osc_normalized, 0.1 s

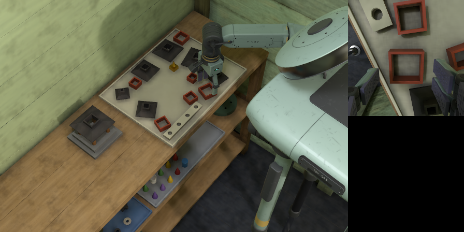R 580 -119 813, 0 0 -100, 97 -26 0, 70. Base. Camera -179 793 2247, 42 -41 -81, -70 -71 -1

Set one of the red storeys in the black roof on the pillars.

[0.000, 0.000, -0.016, 0.000, 0.000, 0.000, -0.17, 0.000, 0.000, 0.000]
